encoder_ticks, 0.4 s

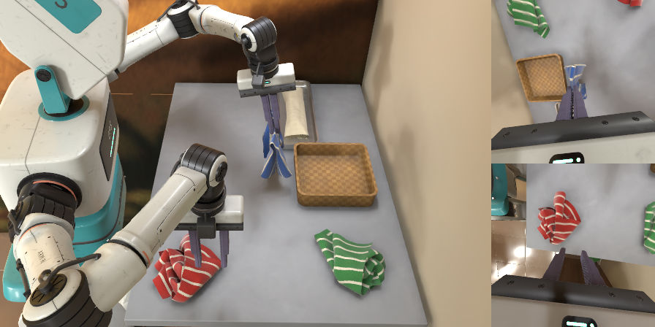R joints 140 59 -120 123 -63 90 -27, 348 -259 142, 0 0 -100, 99 -11 0, 39. L joints 109 22 -86 81 -82 98 -36, 526 90 186, 17 -1 -99, -98 10 -17, 3. Torso joints 302. Base. Camera 357 -829 938, 8 72 -68, 99 -10 0
3638,2724,685,3443,1336,3075,1738,39,3292,2301,1070,2973,1115,3164,1639,3,302,0,0,2048

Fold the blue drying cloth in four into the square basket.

3638,2723,685,3442,1336,3075,1738,39,3285,2299,1067,2966,1109,3158,1628,3,302,0,0,2048
